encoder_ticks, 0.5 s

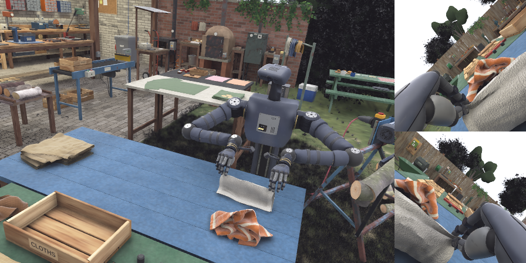R joints 58 41 -74 126 -6 -82 77, 566 -112 901, 61 -1 -79, 79 3 61, 0, tips 16 39 124, 22 53 126, 2 50 124, -12 47 122, -27 49 109. L joints 75 47 -92 123 -1 -70 84, 586 124 900, 61 0 -79, -78 17 -60, 0, tips 17 -41 124, 23 -53 127, 7 -51 126, -12 -47 122, -28 -49 109. Torso joints 590. Base. Camera 1796 179 1621, -87 -32 -38, -38 92 9
2703,2518,1202,3486,1977,1114,2927,0,16,39,124,22,53,126,2,50,124,-12,47,122,-27,49,109,2900,2585,1002,3452,2038,1249,3002,0,17,-41,124,23,-53,127,7,-51,126,-12,-47,122,-28,-49,109,590,0,0,2048

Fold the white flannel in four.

2636,2534,1139,3533,1835,1087,2982,0,21,80,100,18,25,112,5,40,119,-12,47,122,-27,49,109,2823,2597,964,3506,1893,1195,3055,0,21,-82,100,19,-26,113,5,-38,119,-12,-48,122,-28,-49,109,589,0,0,2048
